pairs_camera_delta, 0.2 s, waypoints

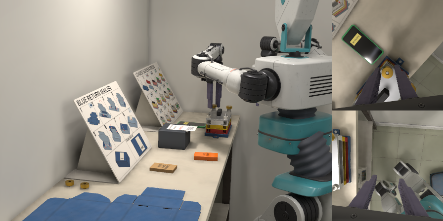R 431 -30 2019, -1 98 22, 95 8 -29, 54. L 223 -25 2176, -1 97 23, 83 -12 54, 35. Base. Camera 561, 1 -97 -22

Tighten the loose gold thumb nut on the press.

R: rotation rx=-0.2 ry=+0.0 rz=+0.2 | L: position x=+0 y=-1 z=-1 rotation rx=+0.4 ry=-27.3 rz=-6.2 | base forward=+0 left=+0 turn_left=+0.0
